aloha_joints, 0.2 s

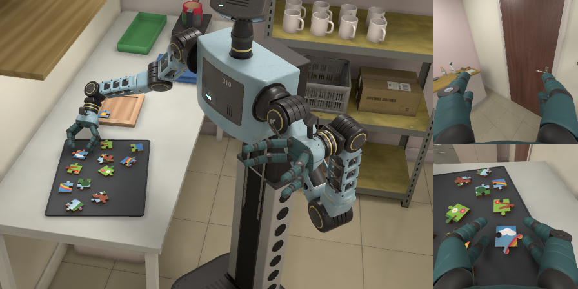R joints -8 39 33 47 95 -80 -20, 352 -530 51, 61 53 -59, 66 -75 0, 57, tips 19 -37 131, 19 36 131, -19 37 131, -19 -37 131. L joints 3 45 73 132 -97 85 -100, 361 469 627, 99 -8 -7, -9 -99 -12, 112, tips 19 66 131, 19 -66 131, -19 -66 131, -19 66 131. Torso joints 832. Base. Camera 1016 1119 1381, -50 -62 -60, -80 60 4
[0.059, 0.778, 1.282, 2.304, -1.691, 1.491, -1.743, 1.00, 0.019, 0.066, 0.131, 0.019, -0.066, 0.131, -0.019, -0.066, 0.131, -0.019, 0.066, 0.131, -0.143, 0.674, 0.572, 0.817, 1.656, -1.395, -0.347, 0.51, 0.019, -0.037, 0.131, 0.019, 0.036, 0.131, -0.019, 0.037, 0.131, -0.019, -0.037, 0.131, 0.832, 0.000, 0.000, 0.000]

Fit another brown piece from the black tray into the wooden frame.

[0.059, 0.778, 1.282, 2.304, -1.691, 1.491, -1.744, 1.00, 0.019, 0.066, 0.131, 0.019, -0.066, 0.131, -0.019, -0.066, 0.131, -0.019, 0.066, 0.131, -0.066, 0.686, 0.537, 0.686, 1.641, -1.397, -0.417, 0.42, 0.019, -0.031, 0.131, 0.019, 0.028, 0.131, -0.019, 0.029, 0.131, -0.019, -0.029, 0.131, 0.832, 0.000, 0.000, 0.000]
